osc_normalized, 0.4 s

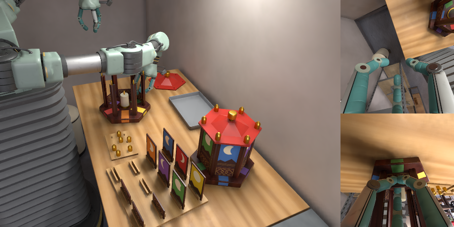R 529 -90 68, -42 -4 -91, -44 -86 24, 3, tips 0 -7 146, 7 2 145, -11 7 148. L 451 222 283, 0 0 -100, 0 -100 0, 43, tips 0 30 147, 25 -15 147, -25 -15 147. Base. Camera 60 -1008 713, 46 66 -60, 83 -55 4

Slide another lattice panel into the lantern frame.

[-0.002, -0.004, -0.018, 0.000, 0.000, 0.000, 0.89, 0.000, -0.050, 0.016, 0.055, 0.018, 0.017, -0.079, 0.051, 0.036, 0.000, 0.000, 0.000, 0.000, 0.000, 0.000, 0.39, 0.000, 0.000, 0.000, 0.000, 0.000, 0.000, 0.000, 0.000, 0.000, 0.000, 0.000, 0.000]
